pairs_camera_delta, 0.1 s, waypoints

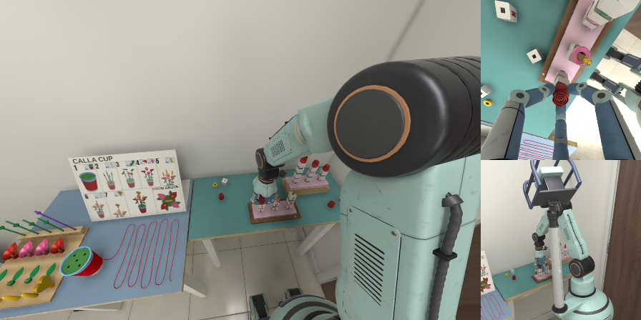R 92 167 678, 0 69 72, 5 72 -69, 24, tips 0 -20 148, 18 10 147, -18 10 148. Base. Camera 1523, 0 -69 -72

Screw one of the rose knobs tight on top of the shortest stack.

position x=+0 y=+1 z=+1 rotation rx=-0.1 ry=+1.3 rz=+1.3 grip=-15 thumb thumb_x=+0 thumb_y=+3 thumb_z=-3 index index_x=-4 index_y=-2 index_z=-4 middle middle_x=+5 middle_y=-3 middle_z=-4 | base forward=+0 left=+0 turn_left=+0.0
